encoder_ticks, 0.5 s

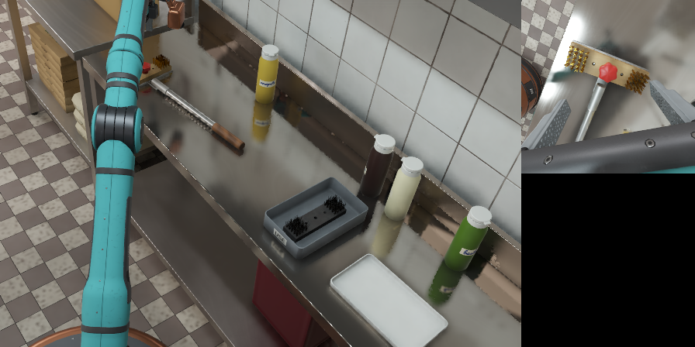R joints -70 42 35 0 102 101, 388 906 161, 0 0 -100, 51 86 0, 105. Camera 39 -733 1210, 32 64 -70, 93 -36 10
1250,2528,2452,2048,3208,3197,105

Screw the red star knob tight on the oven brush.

done
